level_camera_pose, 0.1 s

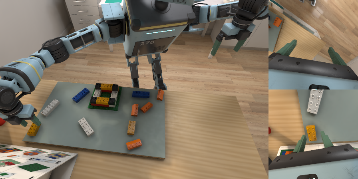R -470 613 303, 0 100 0, 100 0 4, 50. L 412 404 559, 0 100 0, 97 0 24, 110. Base. Camera 683, 0 77 63, 100 0 0
R382653326500600500600500504050 L603601390500600500597500524110 B500500500

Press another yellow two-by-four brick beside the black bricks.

R381654325499600500600501497050
